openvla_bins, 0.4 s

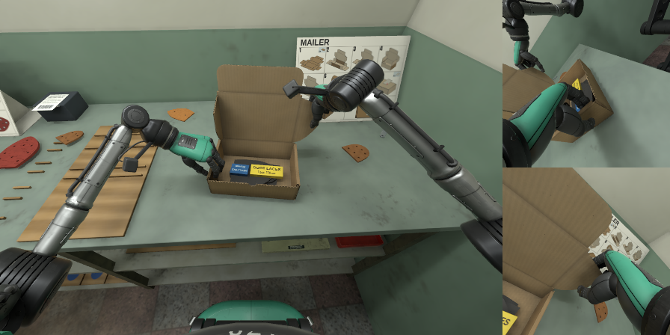R 173 -135 537, 3 47 88, 10 -88 47, 15, tips 15 30 124, 24 60 126, 6 60 125, -10 41 66, -21 39 60. L -117 13 545, 19 54 82, -98 1 22, 17, tips 15 -30 124, 24 -62 125, 6 -62 125, -10 -41 66, -22 -39 60. Base. Head 0 43. Camera 487, 0 -65 -76

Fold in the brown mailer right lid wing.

128 128 128 128 128 128 9 128 133 128 128 129 128 128 124 128 128 128 128 128 128 128 128 128 128 128 128 128 24 128 123 128 128 127 128 128 127 128 128 128 128 128 128 128 128 128 128 128 128
